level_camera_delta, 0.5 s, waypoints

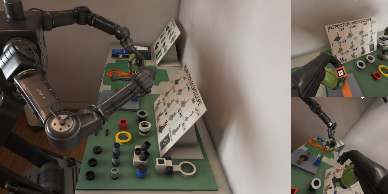R 18 507 885, 5 87 49, 12 -50 86, 50, tips 15 14 124, 24 79 125, 7 79 125, -10 40 66, -22 39 60. L -18 573 1134, -11 85 -51, -99 -11 3, 31, tips 15 -24 124, 23 -69 125, 6 -70 125, -10 -43 56, -22 -42 51. Base. Camera 778, 3 54 84, 100 -6 0

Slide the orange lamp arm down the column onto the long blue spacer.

R500500500t500499500i500501500m500501500r500500500l500500500 L500551500500500500485t504469489i499515496m500515495r500500500l501501500 B500500500
